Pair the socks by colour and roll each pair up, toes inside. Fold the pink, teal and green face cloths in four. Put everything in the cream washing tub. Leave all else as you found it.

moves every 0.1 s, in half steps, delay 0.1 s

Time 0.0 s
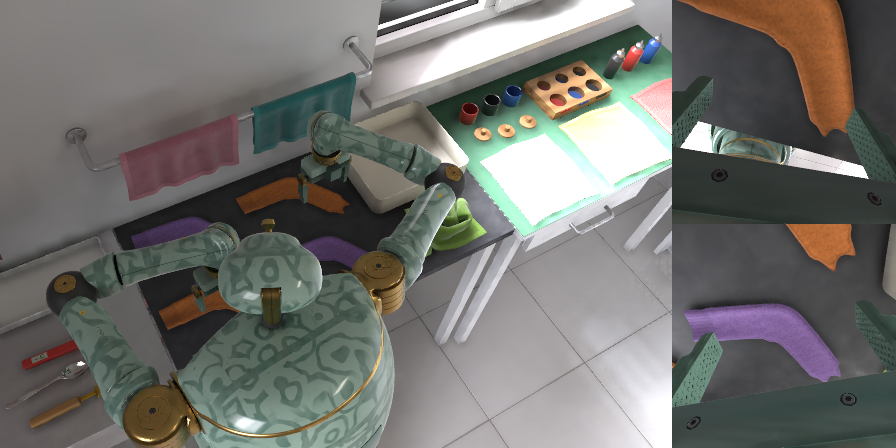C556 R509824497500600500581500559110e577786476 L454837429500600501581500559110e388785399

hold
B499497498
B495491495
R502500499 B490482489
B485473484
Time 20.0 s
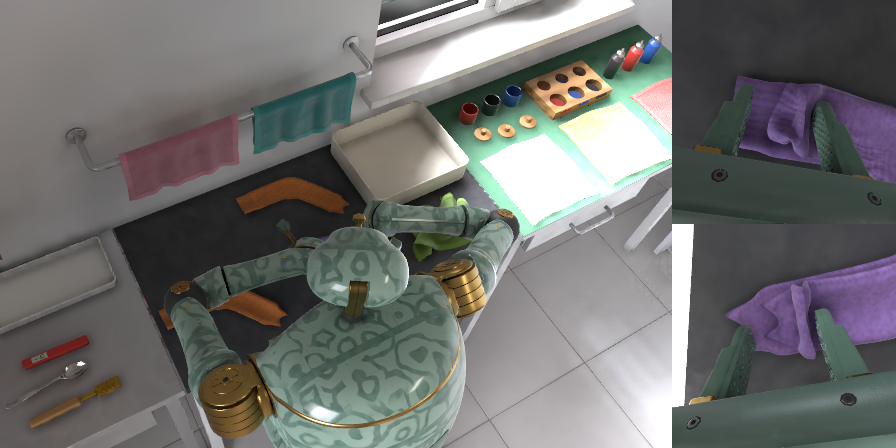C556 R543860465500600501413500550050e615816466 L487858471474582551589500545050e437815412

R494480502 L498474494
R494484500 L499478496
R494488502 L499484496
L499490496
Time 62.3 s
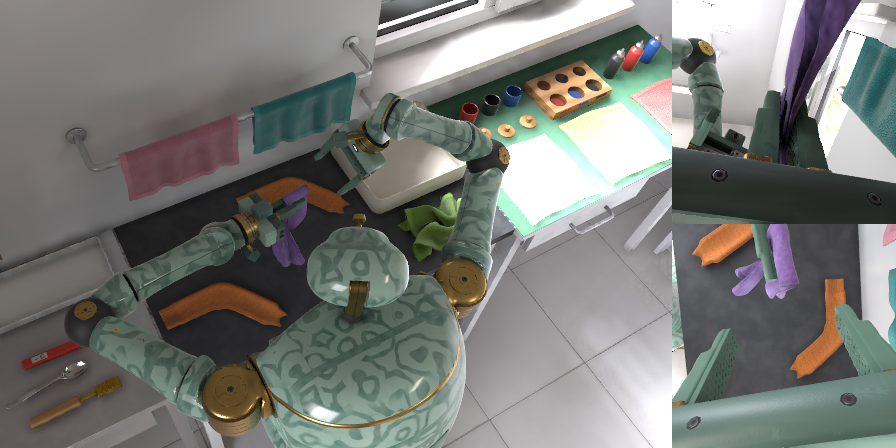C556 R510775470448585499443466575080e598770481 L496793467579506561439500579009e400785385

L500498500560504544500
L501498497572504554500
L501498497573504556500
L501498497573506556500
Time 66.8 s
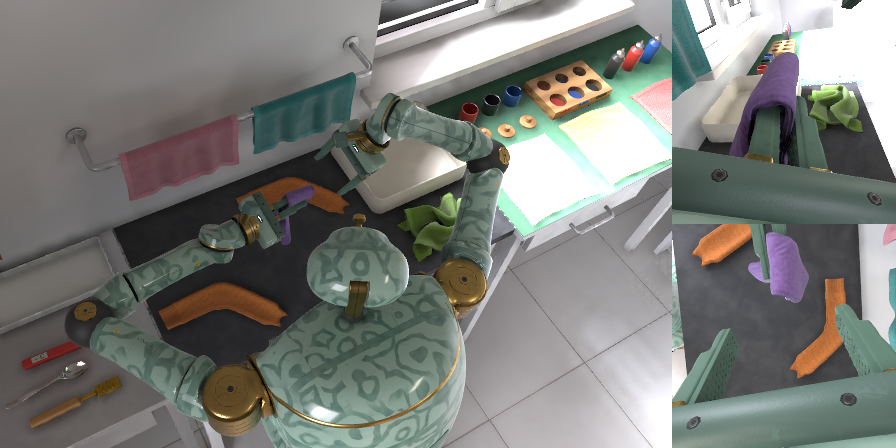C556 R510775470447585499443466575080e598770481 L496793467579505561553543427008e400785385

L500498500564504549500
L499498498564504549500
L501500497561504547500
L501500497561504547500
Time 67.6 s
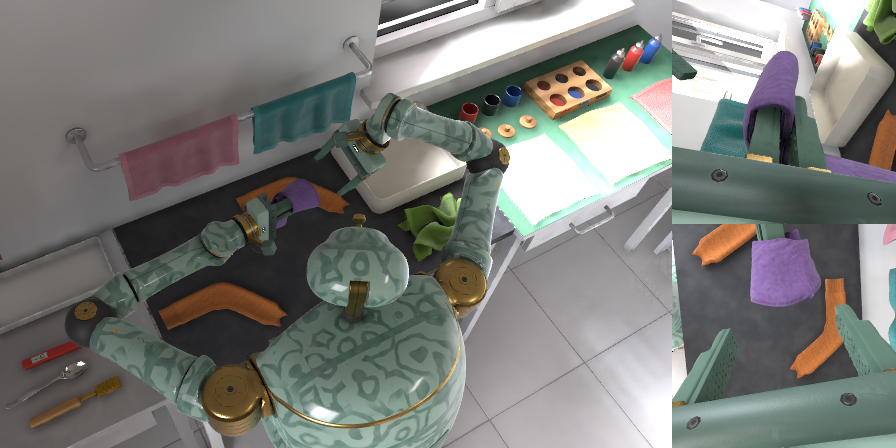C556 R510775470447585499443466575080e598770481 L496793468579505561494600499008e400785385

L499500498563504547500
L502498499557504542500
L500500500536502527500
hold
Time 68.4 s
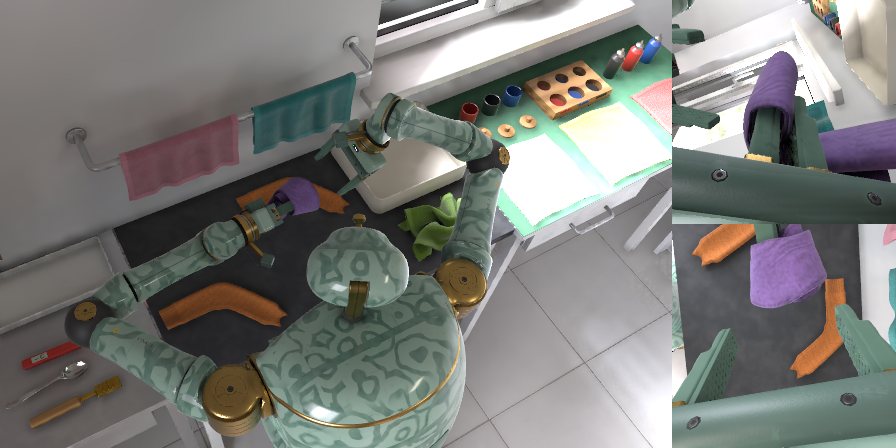C556 R510775470448585499443466575080e598770481 L496793468579505561463583541008e400785385

hold
hold
hold
hold
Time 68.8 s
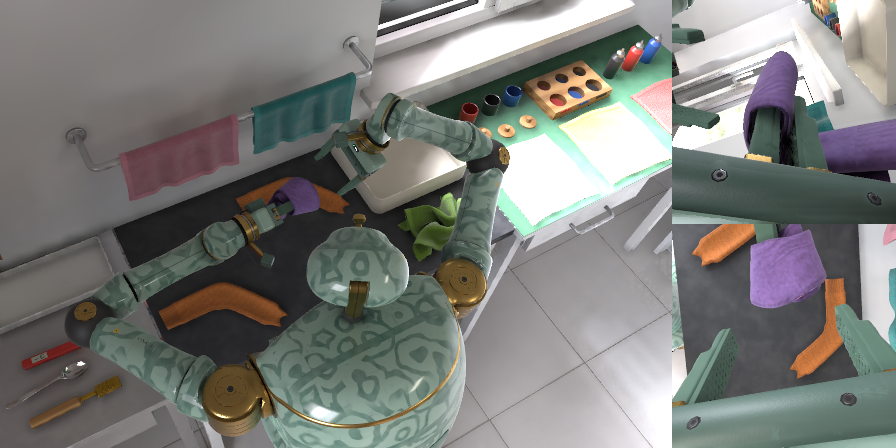C556 R510775470448585499443466575080e598770481 L496793468579505561463583541008e400785385

hold
hold
hold
hold
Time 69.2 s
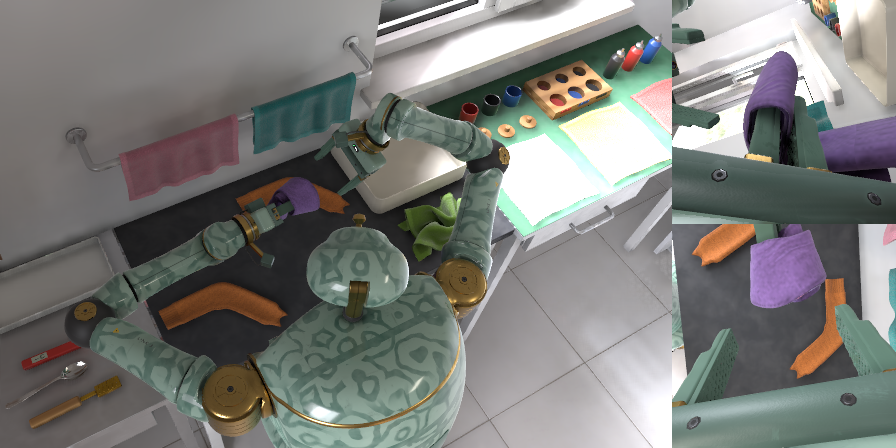C556 R510775470448585499443466575080e598770481 L496793468579505561463583541008e400785385

hold
hold
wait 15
L502500499530502523500
L502500499558504544500
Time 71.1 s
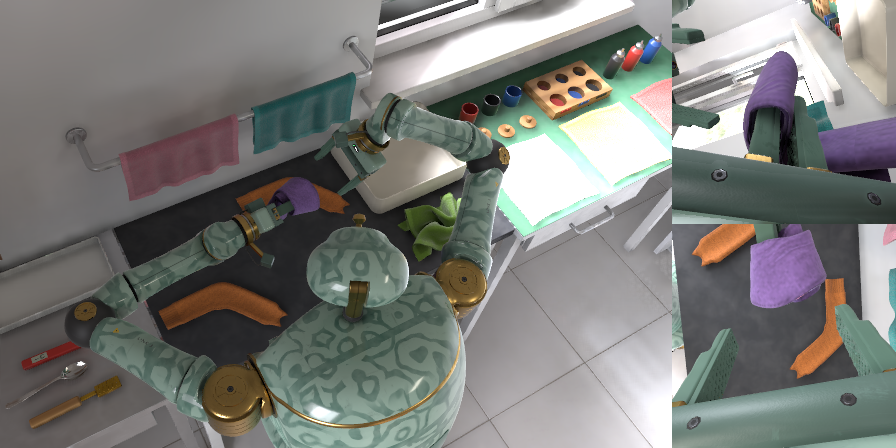C556 R510775470448585499443466575080e598770481 L496793468579505561463583541008e400785385

L501500497570506555500
L499498498570506555500
L499498498572506554500
L500500500572506554500
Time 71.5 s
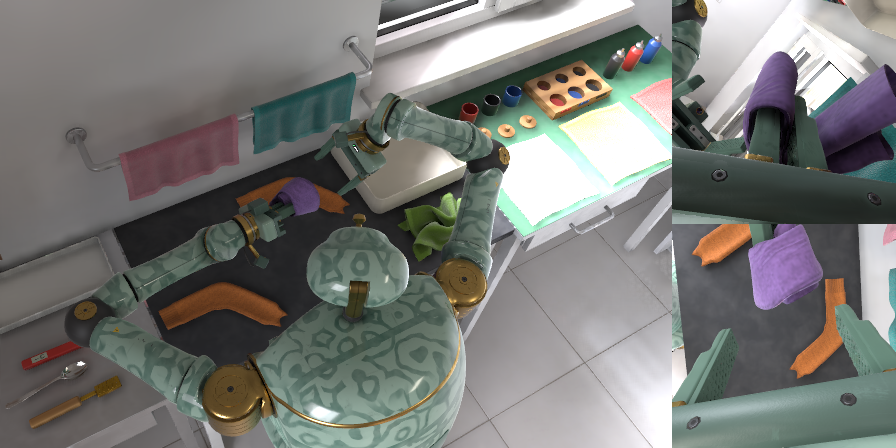C556 R510775470447585499443466575080e598770481 L496793467579506561442540571008e400785385

L500500500572506554500
L500498500570504555500
L500498500570504555500
L502498499569506553500
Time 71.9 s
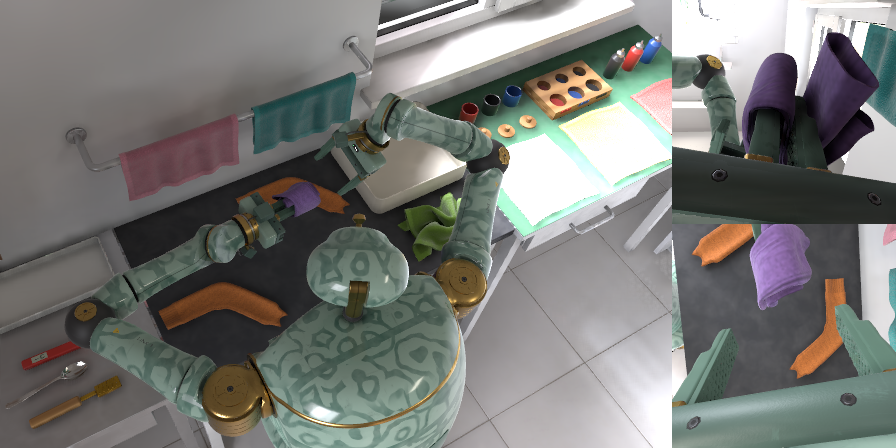C556 R510775470448585499443466575080e598770481 L496793468579505561442476578008e400784385

L500500500570506555500e501490502
L499500498570506555500e501468502
L501498497572506554500e503460503
L501500497570506555500
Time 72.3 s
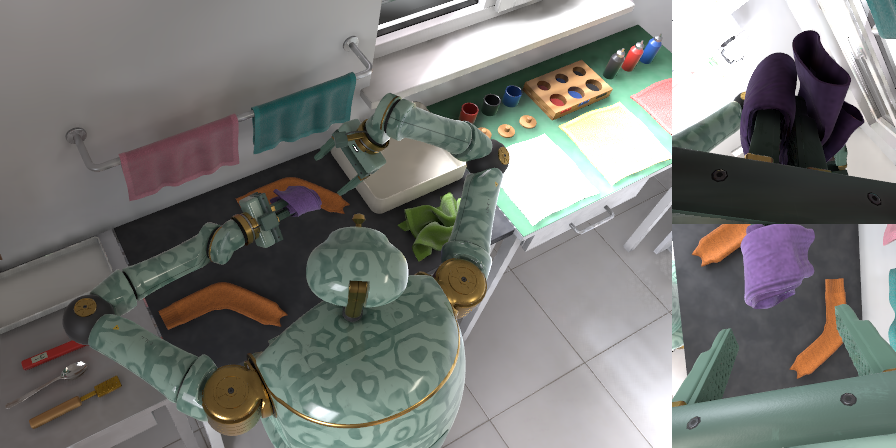C556 R510775470448585499443466575080e598770481 L496793468579506561465422552008e400781385

L500500500570506555500e503472503
L500500500566506550500
L500500500542504531500e503482503
hold
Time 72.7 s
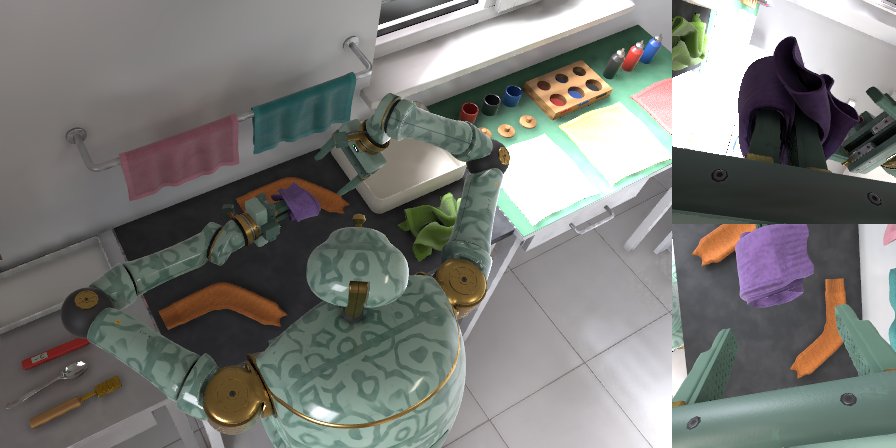C556 R510775470448585499443466575080e598770481 L496793468579505561502400506008e401776386

hold
hold
hold
hold
hold
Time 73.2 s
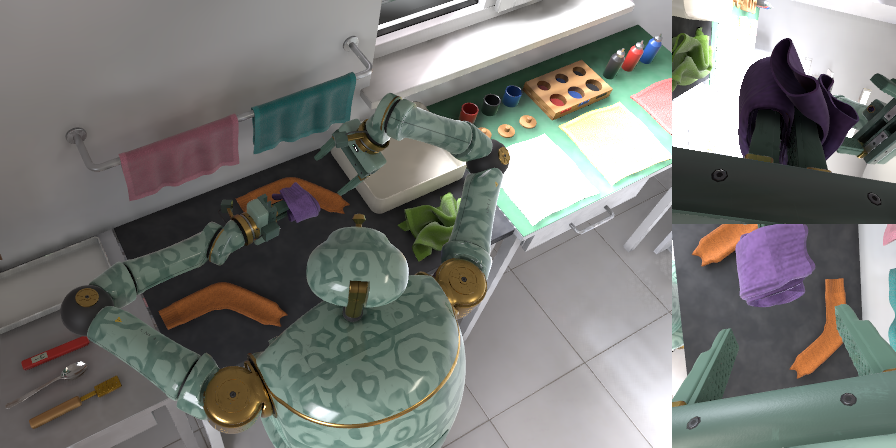C556 R510775470447585499443466575080e598770481 L496793468580505560507400500008e401774386

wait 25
L502498499467496474500
L502498499431494447500e497526499
L501498497416494436500
L501498497415492434500
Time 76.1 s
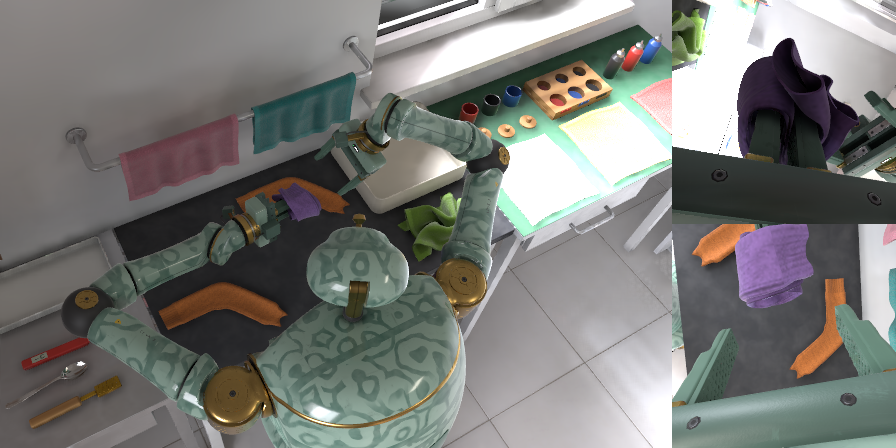C556 R510775470447585499443466575080e598770481 L496793468579505561489403523008e401777386

L501498497414492432500
L502498499414494432500
L501500497415494434500
L499498498413494435500
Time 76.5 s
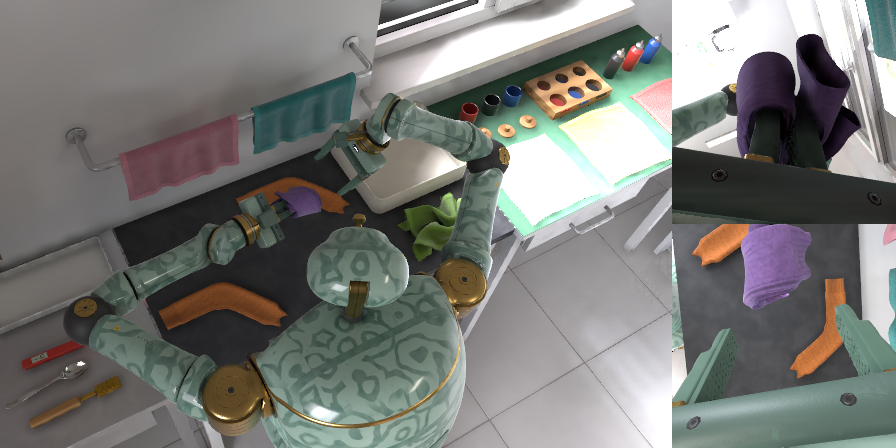C556 R510775470447585499443466575080e598770481 L496793468579505561449450570008e400784385

L499496498413494435500
L502498499415494434500
L500500500415492434500
L500500500416492436500
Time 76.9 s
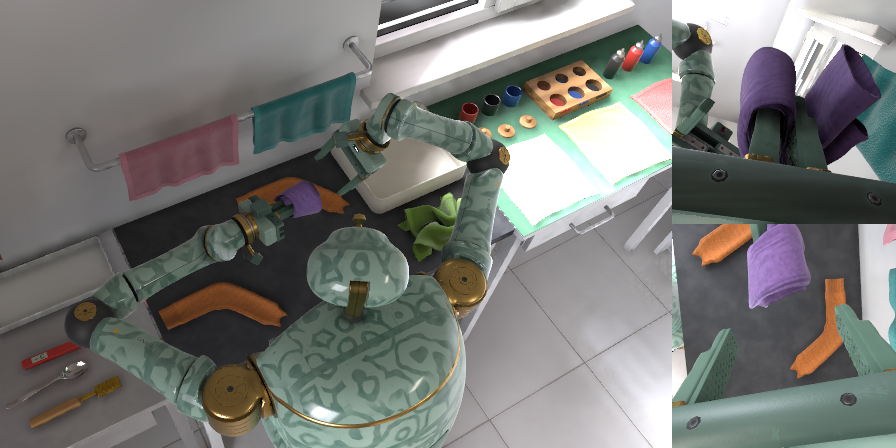C556 R510775470447585499443466575080e598770481 L496793467579505561440527576008e400785385

L501498497415494434500
L501498497415494434500
L499498498413494435500
L502498499414494437500
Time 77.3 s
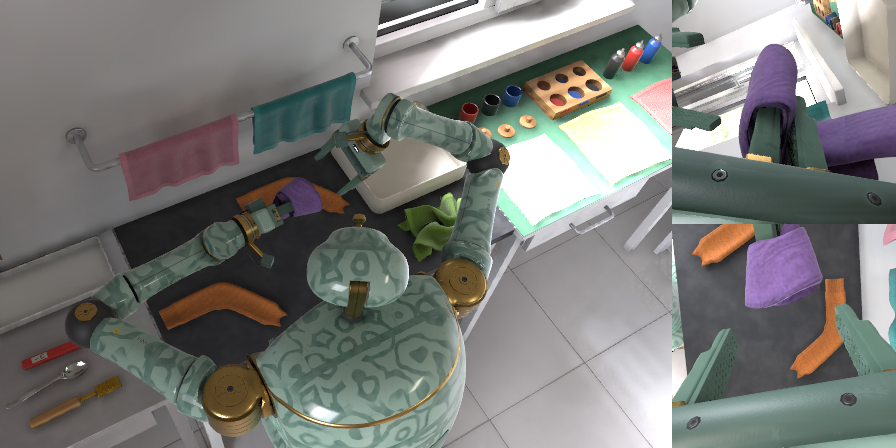C556 R510775470447585499443466575080e598770481 L496793468579505561467587536008e400786385

L502498499413494435500
L502498499413494435500
L499498498416494436500
L499498498415492434500
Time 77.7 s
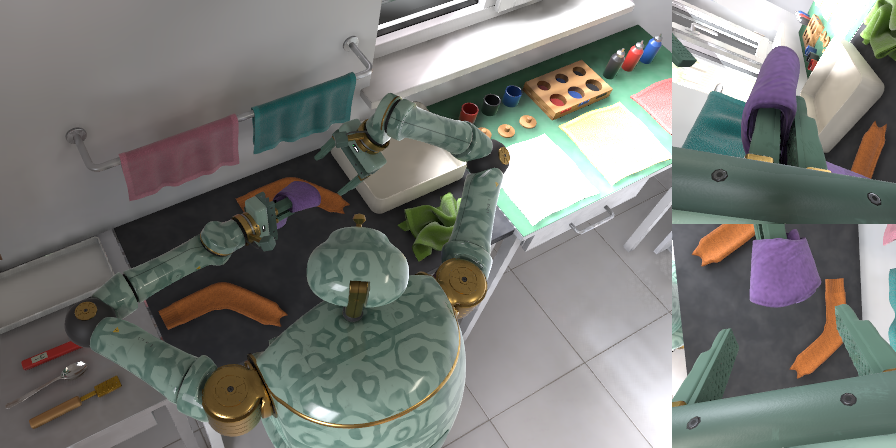C556 R510775470447585499443466575080e598770481 L496793468579506560512596475008e400785385

L499500498413492435500
L502498499413494435500
L502498499416494436500
L502498499415494434500
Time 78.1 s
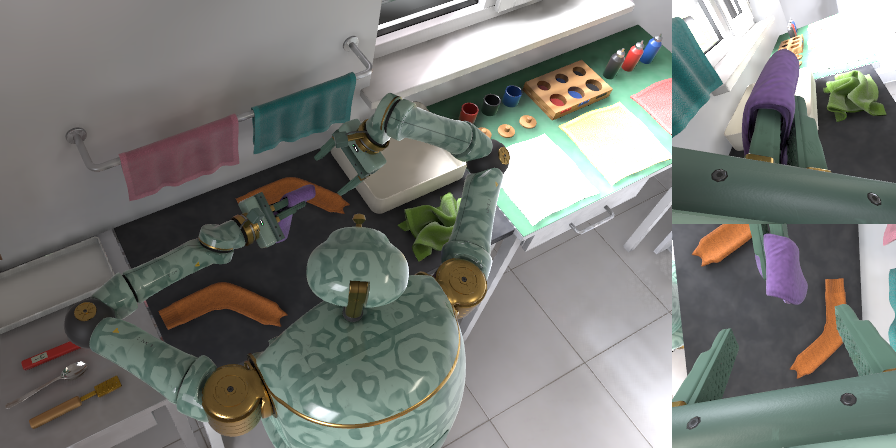C556 R510775470448585499443466575080e598770481 L496793468579506561551548429008e400785385

L499498498415494434500
L499498498415494434500
L500498500415494434500
L502498499412494433500
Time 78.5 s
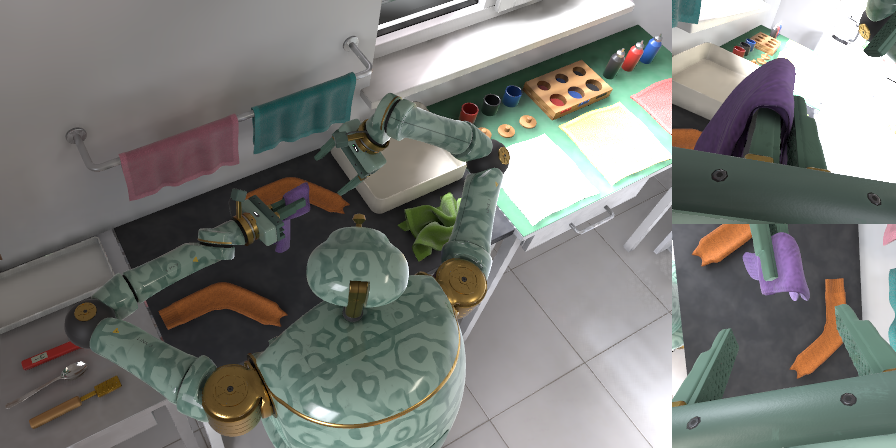C556 R510775470448585499443466575080e598770481 L496793467579505561560472425008e400786385

L502498499415496434500
L499498498416496436500
L500498500413494435500
L500500500413494435500
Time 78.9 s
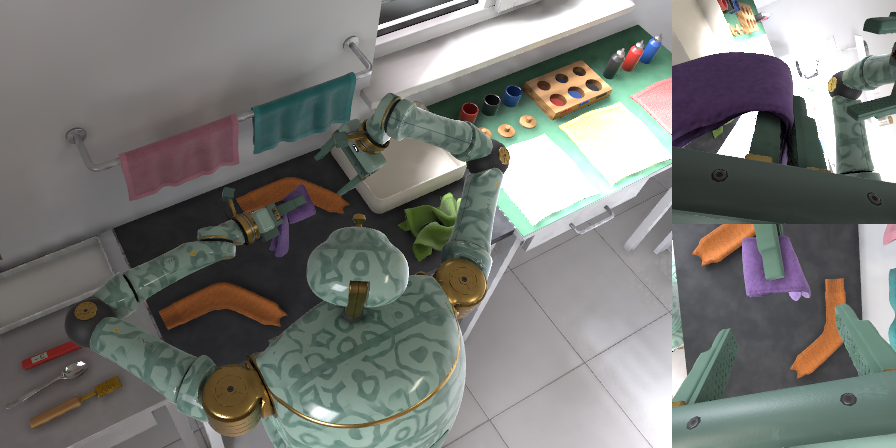C556 R510775470448585499443466575080e598770481 L496792467580505560533412465008e400785385

L502500499415494434500e500510500
L500498500415494434500
L499498498418494437500e499522498
L499498498421494440500e499500503
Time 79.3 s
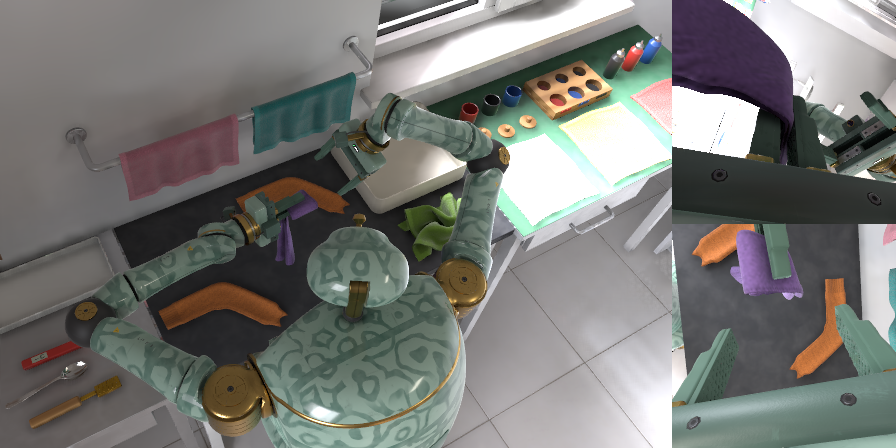C556 R510775470447585499443466575080e598770481 L496793467579505561486405527008e400786385

L500500500419494439500
L500500500416494436500
L500500500415494434500
L498500501417494435500
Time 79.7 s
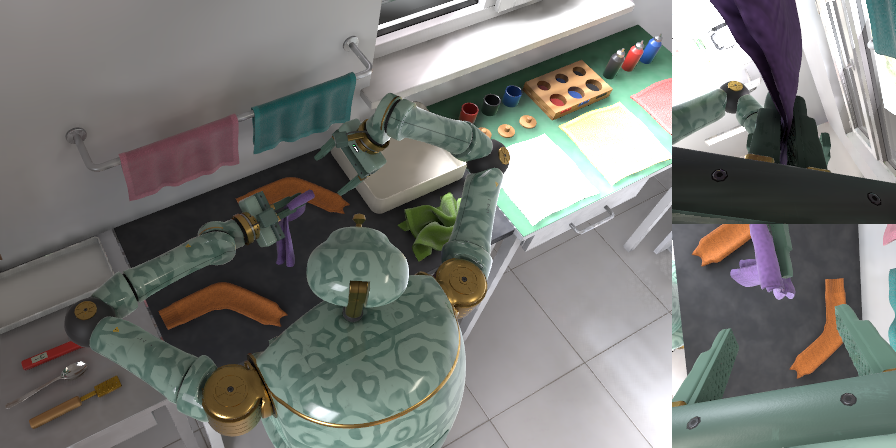C556 R510775470447585499443466575080e598770481 L496792467579506561450450571007e400785385

L500498500445496457500
L499498498476498481500
hold
hold
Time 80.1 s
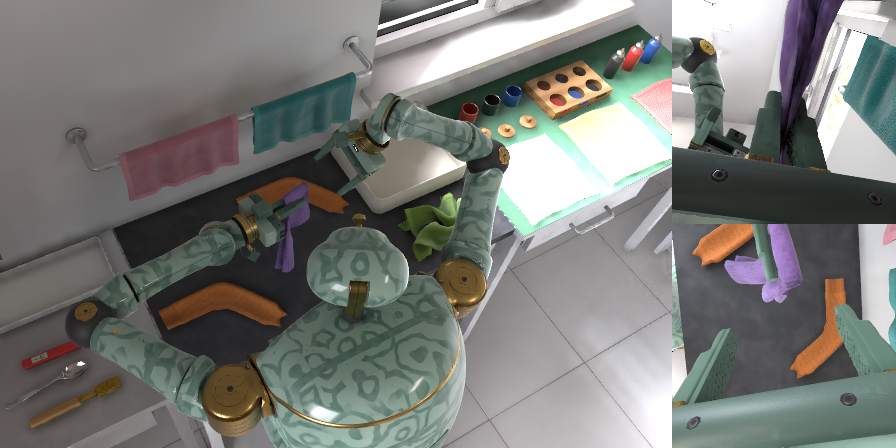C556 R510775470447585499443466575080e598770481 L496793468579505561439500579007e400786385

hold
hold
L502498499500500500500
R495500498499500498492
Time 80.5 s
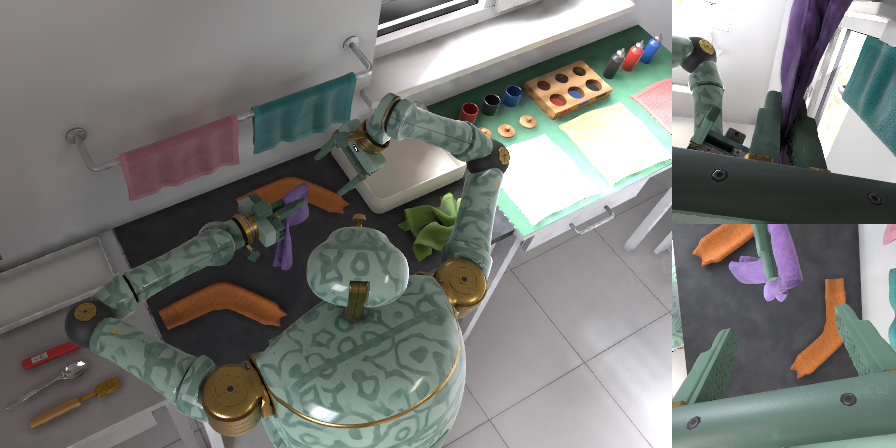C556 R510775470447585499443466575080e598770481 L496793467579505561439500579007e400786385

R485502495495502493500
R474506493488502485486
R460508492481502479500
R453508490480500476486
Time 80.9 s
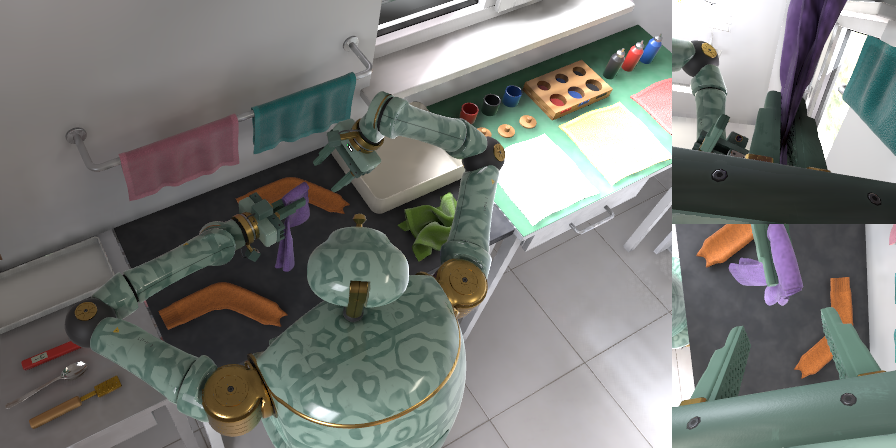C556 R508776469452588496442472576058e594768482 L496792468579505561439500579007e400785385

R450510487479500474500
R455512487483502477493
R463516488487502483500
R475520490492500490500
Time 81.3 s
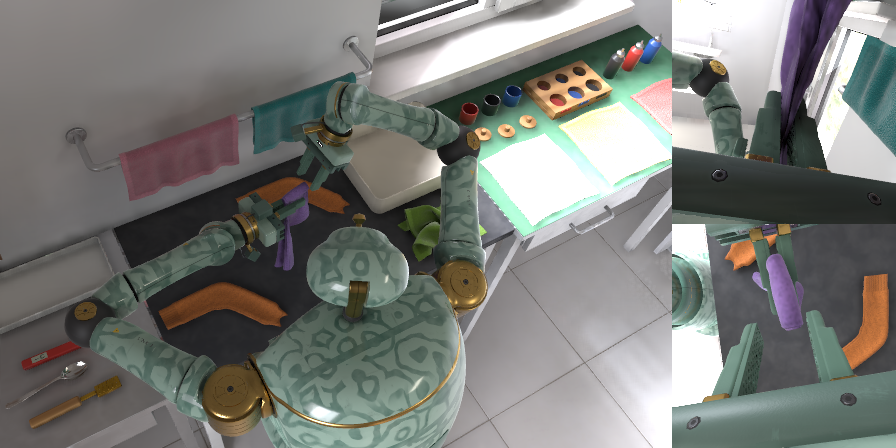C556 R498778467468593483439494579037e579762482 L496792468579505561439500579007e400785385

R484524491496500495500
R490526491497500499497
R491528488
R492524490501500502493
